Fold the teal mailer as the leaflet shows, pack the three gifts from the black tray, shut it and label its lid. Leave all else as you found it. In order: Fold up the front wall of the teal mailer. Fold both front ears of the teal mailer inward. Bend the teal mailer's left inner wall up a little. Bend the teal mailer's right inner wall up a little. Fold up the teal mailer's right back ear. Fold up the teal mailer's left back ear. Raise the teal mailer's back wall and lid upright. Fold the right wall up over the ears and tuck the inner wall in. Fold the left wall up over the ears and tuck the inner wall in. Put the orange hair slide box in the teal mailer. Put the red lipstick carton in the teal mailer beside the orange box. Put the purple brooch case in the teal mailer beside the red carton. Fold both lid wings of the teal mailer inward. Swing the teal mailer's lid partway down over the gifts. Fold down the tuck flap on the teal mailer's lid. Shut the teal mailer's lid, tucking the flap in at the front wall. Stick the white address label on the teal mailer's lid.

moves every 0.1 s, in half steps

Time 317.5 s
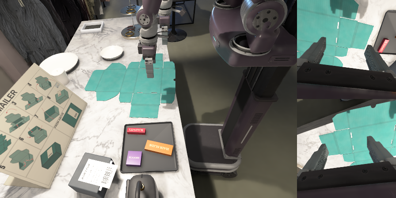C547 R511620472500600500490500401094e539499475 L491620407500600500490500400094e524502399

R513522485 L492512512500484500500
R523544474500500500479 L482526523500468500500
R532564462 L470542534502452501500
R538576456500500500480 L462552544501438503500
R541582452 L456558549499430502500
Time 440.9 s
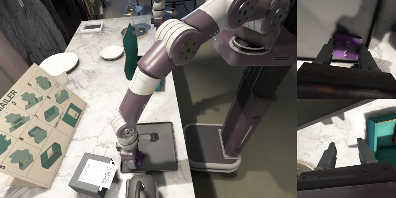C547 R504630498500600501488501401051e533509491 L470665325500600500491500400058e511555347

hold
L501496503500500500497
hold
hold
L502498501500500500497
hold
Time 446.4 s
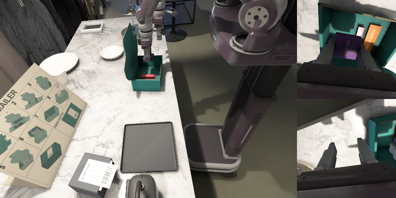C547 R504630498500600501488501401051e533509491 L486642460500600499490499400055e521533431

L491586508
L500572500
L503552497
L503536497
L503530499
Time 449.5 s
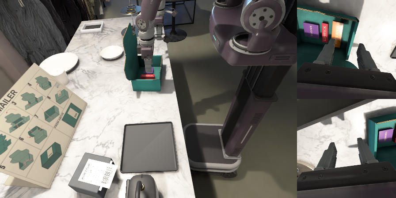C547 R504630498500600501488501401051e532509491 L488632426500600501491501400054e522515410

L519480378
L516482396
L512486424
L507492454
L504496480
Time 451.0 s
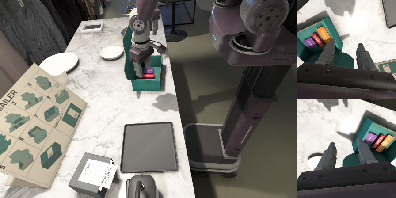C547 R492620497495600492551496414051e534506492 L481619404496600509432504427051e525506393

R454458493492418510500 L458462505510582508500
R456464494493426508500 L461468504508574509500
R460470495494436506500 L465474503506564508500
R463478496496448507500 L467480504506552506500
R467484498496458507500 L469486505505542504500
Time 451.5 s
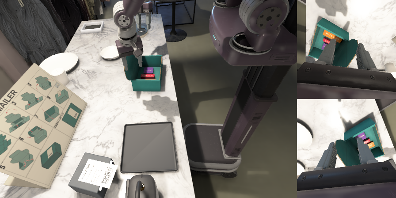C547 R481613495495599484590497457051e532507493 L471613405499598517403503478051e522507391

R464490501496462505500 L465490503505538504500
R460494501496462505495 L463496505505538504495
R459506497496466505500 L461508510503534505500
R462518487497470503491 L465518518503530505491
R475530479499482504500 L481530525501518503500
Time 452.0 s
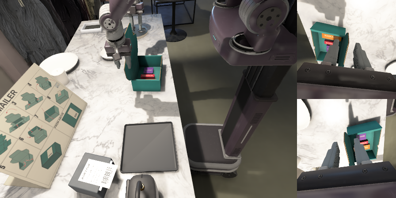C547 R470615494498598479599499487037e525514494 L461615408502598520400500509037e515514391

R490538472499492502493 L496536530501508503493
R499538470 L505538529
R502530475499500502490 L507532523502500501490
R503518484 L506518515
R502506494500502500480 L503506505500500500480
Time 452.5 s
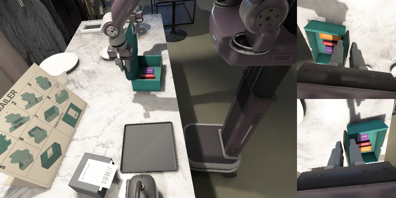C547 R470623488498598479599500489006e522520491 L461623414502598521401500511006e512520394

hold
L503498499
hold
L503498499499496502500
R507496498500512500500 L506498500499486502500
R514496496500526500500 L513498500499474502500
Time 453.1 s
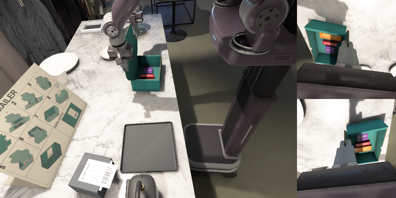C547 R470623488497598479599500485002e522519491 L462623414501598521400500507002e513520395

R520496492500542500500 L519498500499458502500
R525496489500554500500 L525496502500446500500
R525496487501558498500 L526496504500444500500
R521498488501552498500 L525498508500448500500
R519500487501548498500 L520498509498452499500
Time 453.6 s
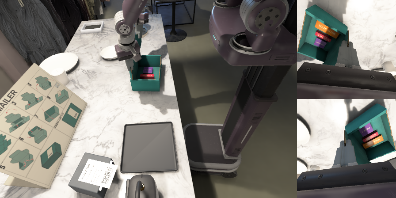C547 R474622487488598483583500444002e527513489 L467622415491598520407499463002e518514396

R517498487501546498500 L518498510500454500500
R516498484501546498500 L517498512500454500500
R516498482499548497500 L519498513500452500500
R514498482498546499500 L516498514500454500500
R512498483500544500500 L516498514500456500500
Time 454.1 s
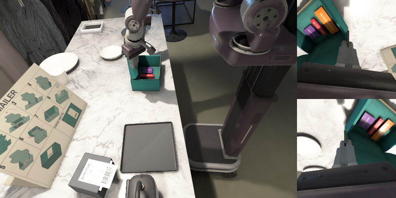C547 R478622483482598489552500414002e529510485 L471622418484598514430499428002e521511399

R511498480500546500500 L514498515500454500500
R509498480498548499500 L513498517500452500500
R507498479498546499500 L511498518500452500500
R506498481498542499500 L509498518500456500500
R504498480498546499500 L508498520500454500500
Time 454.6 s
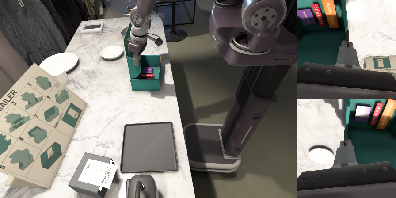C547 R479622479479598497516500401002e530507480 L473622421480598507463499407002e523509405

R503498478500550500500 L508498520500452500500
R503498478500548500500 L504498518502454501500
R501498479498544499500 L505498516502456501500
R499498479498548499500 L502498520500450500500
R497498478500554500500 L501500521500444500500
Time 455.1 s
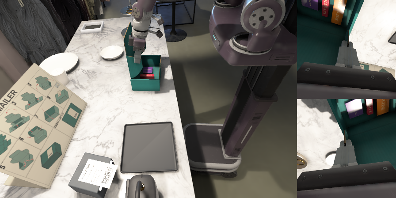C547 R479622473481598507469500405002e530508473 L474622427479598497510499400002e525511410

R496498482499548502500 L500500519502454501500
R496498486499534502500 L502498513502468501500
R501498492499518502500 L503498505500484500500
L502498501500494500500
R503496499 L502496501
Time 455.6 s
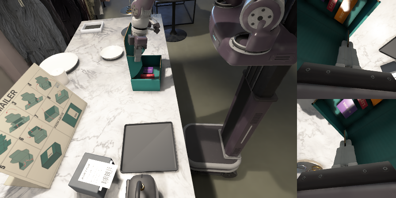C547 R478623470482598511447500415002e529510470 L474622429480598493533500405002e525513413

hold
R502496501500500500510 L502496501498498499510
R503498503500490500506 L501498496498508499506
R506498508502476501509 L503498491498522499508
R510498516502460501500 L506498483500540500500
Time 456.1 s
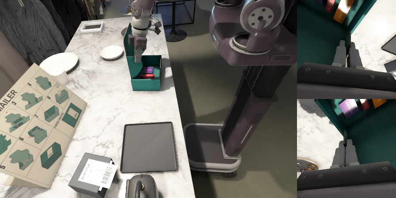C547 R478622472481598509457500410019e529509471 L474622428480598495522499402020e525512412

R511494518500448500521 L508494477500552500517
R513470519500448500500 L508470477500552500500
R511446518497458501506 L507446479500542500505
R506446525491486497500 L500446475508514494500
R498462533482514490504 L491462470517486487505
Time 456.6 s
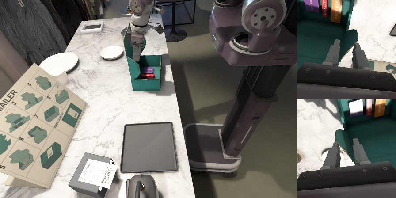C547 R481614477480598500487497401033e534502478 L475614423481598504490502400033e528504405

R485482539473540485500 L478484463524460478500
R475498542466558480505 L467498460528442473505
R474504546463568479500 L463504458530432472500
R474504548463570479505 L465504459532428473505
R478502547463570479500 L470502458532428473500
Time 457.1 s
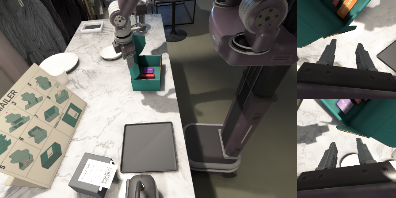C547 R474613490491596475434475429047e528508492 L465613412497597526549524416048e519509393

R479502546463570479500 L469500460532430473500
R482504536462572481500 L475506468532430473500
R484510524464570482500 L480512479532430473500
R491514510466566482500 L488516492532434475500
R496516501468560483503 L496516501529440476500
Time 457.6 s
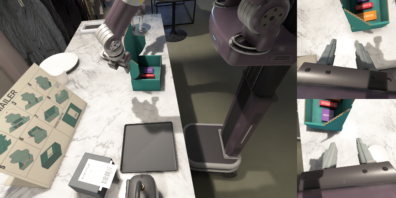C547 R469616496484586451403477491048e525517505 L459616407496586551592522469048e512517381

R499514496475546487500 L501512503521454482500
R501508498484530491500 L502508501513470487500
R503504499493514496500 L502504501506486496500
R503500499
L503498499
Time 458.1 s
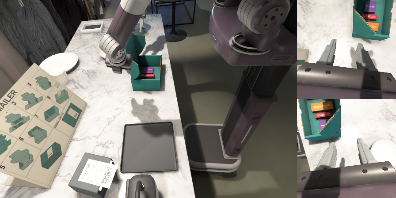C547 R469618496479582446402483512050e524520508 L459618407492582557598517489048e511520378

L503498499500500500500
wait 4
R503498499 L504498501
hold
hold
R503498499
hold
hold
R499510483 L503510516502498501500
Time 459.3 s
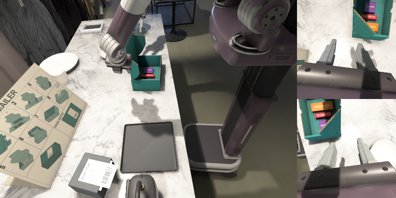C547 R469618496479582446402483512050e525520508 L459618407492582557598517489048e511520378

R496520467 L506520534502498501503
R498520455498498499500 L511518544
R503510453499498497500 L514508547501500498500
R510504451498500493500 L520504547499498496500
R514502452499500491492 L525502544500500494492
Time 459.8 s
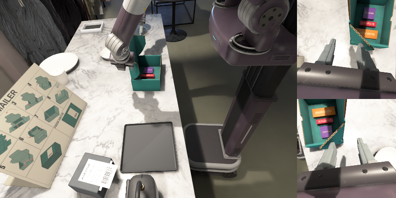C547 R469622485482582446402485511050e522521502 L462622418493582557598515491051e511521385

R514502452499500491500 L524502544499500491500
R514502452499500491492 L519502544499500489492
R506502464499500491500 L511502535499500489500
R497500476499500491492 L505500523501500492492
L500500513
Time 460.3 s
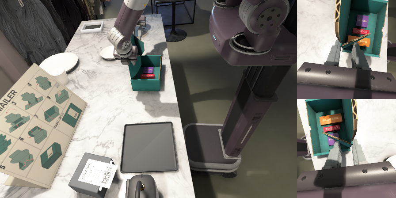C547 R470622476489583445401494511028e520521497 L465622427500583556599507491029e510521390

R501498492499500497492 L500500506501500498492
hold
R503500492500500500492 L504500506500500500492
hold
R503500492499500502494 L504500506500502500493
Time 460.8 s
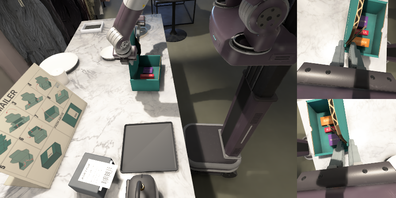C547 R470622476489583445401495512015e520522497 L465622427500583556599506491015e510522390

hold
R502500494500498500497 L504500506500500500497
hold
R503500492500500500497 L504500506500500500497
hold
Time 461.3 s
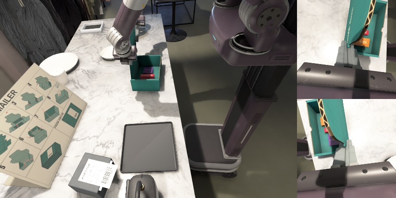C547 R470622476489583445401495511004e520522497 L465622427501583556599506491004e510522391

hold
hold
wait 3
R509502490500502513504 L513502506503498511504
R520504490500502525500 L522504505504498525500
R532506487503502537500 L534506507506500538500e525478500
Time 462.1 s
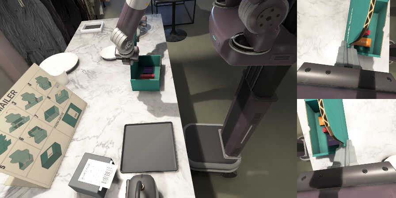C547 R472623475482582445402486511004e522519497 L467622427494582557599514491004e512520390

R536510487503500543500e516490495 L538510506506500544500e534488499
R536512487503500543500e504494499 L538512506505500542500e540504501
R533514488504500539500 L534514505505500537500
R532516487503500541500 L534516507506500540500
R532520487503500543500 L534518505506500544500
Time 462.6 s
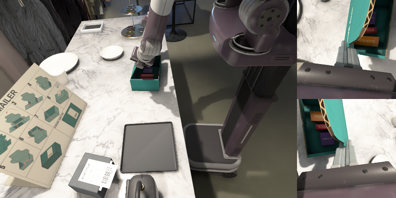C547 R480626475454573449413451509004e527518498 L475626426465573559587549492004e522520389

R527518488502500539500 L530516506506500540500
R522516490503500530516 L523514506505502531500
R511510491501500517500 L513508506503502518500
hold
hold
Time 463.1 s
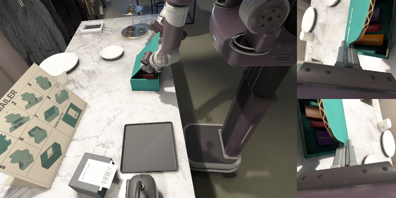C547 R485629474439562451426433508004e528524500 L480629425450562560574567492004e527526389

hold
hold
R501498496499498502500
R504494514
R505488535500500500505
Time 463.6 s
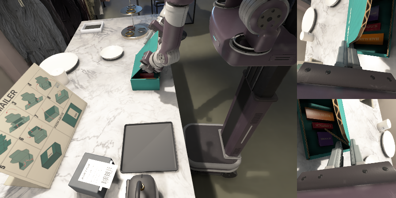C547 R485629475439561450426433508021e529525501 L480629426450562561574567493004e527526389

R505480554501500498500
R506470559501500492530
R499444540502502473500
R492418516504504455534 L503498499
R485402499507506446500e535398446
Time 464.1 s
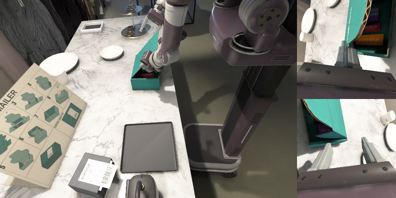C547 R485620486447569451418443509070e535510504 L480629427450562561574567492004e527526389

R485402489507506446509
R488424460507506458500
R492454422505504472500 L503498499502500501500
R493478394
R495492389
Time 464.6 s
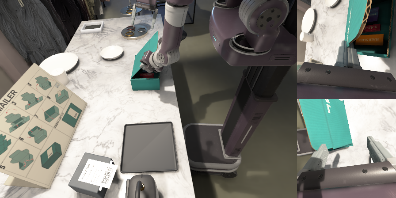C547 R481601472473586457404475511094e539497489 L480629426450562561574567493004e527526389

R505504407 L503498499
R518512434
R529520463498500506500
R537526485500500513500
R540530494501500521500
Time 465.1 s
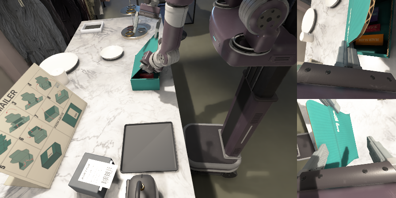C547 R485606457469585458405471511094e540497481 L480629426450562561574567493004e527527389

R539532496502498526500
R530540499503500528500
R519546500505500529500 L500496500502498501504
R504546501504500525500
R492540504503500518500 L500498500501498498500
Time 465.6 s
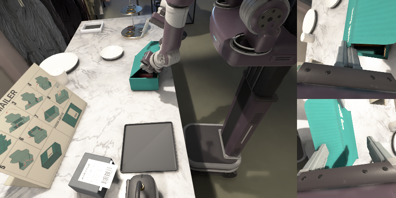C547 R491615456451577459414451510094e547507480 L480629426450561561573568492005e527527389

R491526503503500511500
hold
R502502501
hold
L503496499501498498516
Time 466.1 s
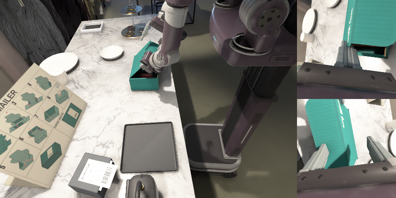C547 R490619457446574460417445510094e546511480 L480629426450561561573568492005e527527389

R504504501500498500500
R504506501500496500500 L501496496503500499516
R502504501 L502496482502500501500
R500500500500498500500 L500494462500500500500
L494494448496504501500
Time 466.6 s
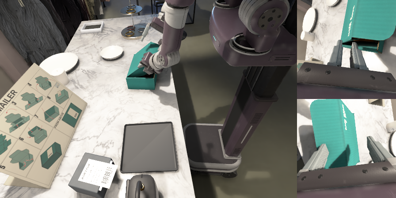C547 R490620457447575459417445508094e545512480 L480628422450561561574567493022e527526386

R502500501 L485492444491510501500
R504506501 L469496460479522501500
R506514500 L454500481466536501503
R508518501 L443502494457548503500
R508518501 L435502498453552503500
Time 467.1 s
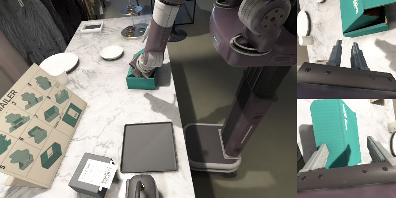C547 R491622457447575459417446508094e544514480 L470628414464574557567563460025e521523382

R508518501 L437504505451554503500
R508516501 L441506514448556504519
R506508500 L450514536450552505500
L461522561454548506519
L475528582459544503500
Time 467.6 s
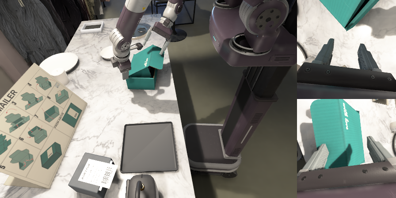C547 R493626457447575459416446508094e544516480 L455632421484593533534536413063e509525395

L484530594463542505519
L486530599465540503500
L488532595465538503512
L494544582469534505500
L504556564476526503500
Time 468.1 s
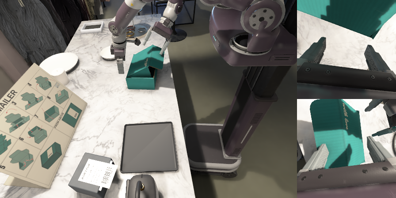C547 R493626457447575459416446508094e544516480 L450641445489599507499507400094e507542418

L516560535487516502500
L524556510
L528536497
L532520494500500500500
L533508496
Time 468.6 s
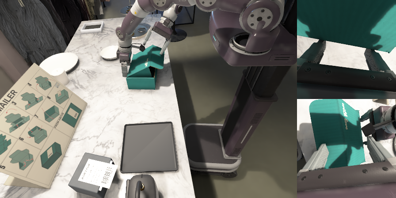C547 R493626457448575459416446508094e544516480 L455652450488599502491501400094e509550423

L534504494
L527502494
hold
hold
hold
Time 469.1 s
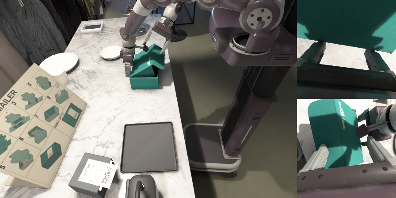C547 R493626457448575459416446508094e544516480 L458652449487599502492501400094e510547424

R493500508
R489502515
R480502515
R474506508
R473510504
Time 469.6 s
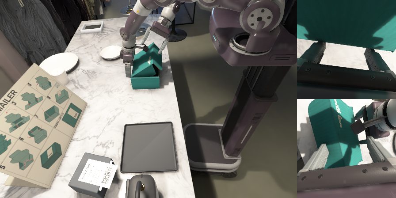C547 R490627460448575459416446508094e541517482 L459652449488599502493501400094e510548424

R477514501
R485518499
R496522501
R502524501
R504524499
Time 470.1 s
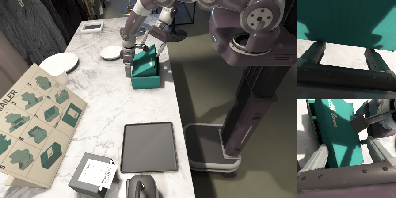C547 R488631460448575459416447508094e538522482 L459652449488599502493501400094e510548424

R504522499
R505520497
R504512499
R503504499
hold
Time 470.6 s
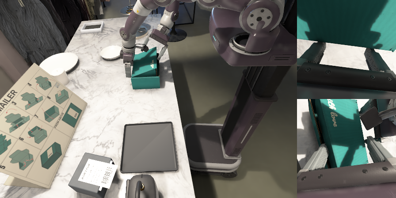C547 R489636460448575459416446508094e537526483 L459652449488599502493501400094e510547424

hold
hold
R515496499
R534494499499498502500
R549500499501498498500
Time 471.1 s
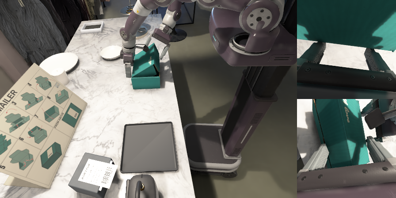C547 R493636460448575459416446507094e539525483 L459653449488599502492501400094e510547424

R554508497500498494500 L503494497
R546522496499500491500 L497480497
R533536496499500491500 L491462495
R520544496 L490452478
R511546497500500494500 L495448456
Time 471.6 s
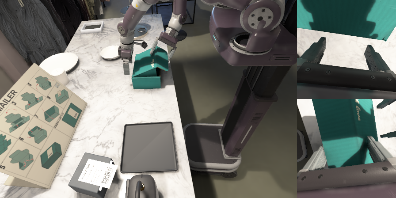C547 R501642459450576458415448507094e539529483 L458645446488599502492501400094e510543422

R509550499 L502450431
R509552497 L506452411
R511552497501500479500 L513456403
R513550498 L523460404499500497495
R516544497 L540466406497500495500
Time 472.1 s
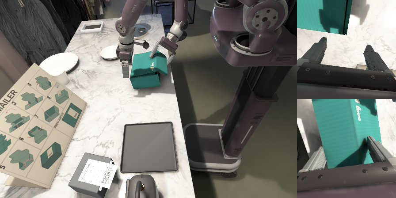C547 R500648459443571458420440507094e538538484 L462633423488599502492501400089e511526409

R520536496 L554470406497500495495
L570478409498500493500
L583484409499500491495
L589486409497502491500
L588486411496502492495
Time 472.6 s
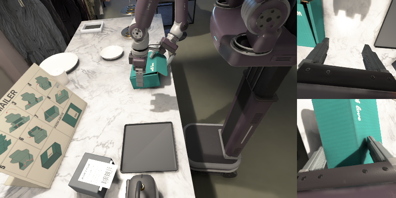C547 R500648460443570458421440507094e538539484 L482628399493600501491501400076e518511395

L589486409499502491500
L586488411499500491495
L583488414497500491500
L579488419496500492495
L563490437498500493500
